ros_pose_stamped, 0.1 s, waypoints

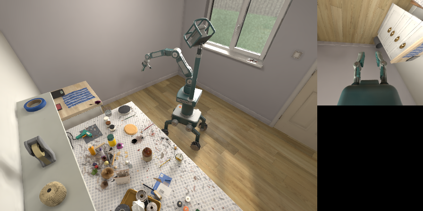R 642 117 286, 35 24 -91, 0 97 25, 26. Base. Camera -381 1587 1210, 36 -67 -65, -88 -47 0
pose: {position: {x: 0.6420, y: 0.1175, z: 0.2862}, orientation: {x: 0.023, y: 0.976, z: 0.125, w: 0.176}}
gripper: {position: 0.0260}
base: {forward: 0.0000, left: 0.0000, turn_left: 0.000}

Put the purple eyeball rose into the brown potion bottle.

pose: {position: {x: 0.6416, y: 0.1150, z: 0.2867}, orientation: {x: 0.022, y: 0.976, z: 0.128, w: 0.175}}
base: {forward: 0.0024, left: 0.0020, turn_left: 0.009}
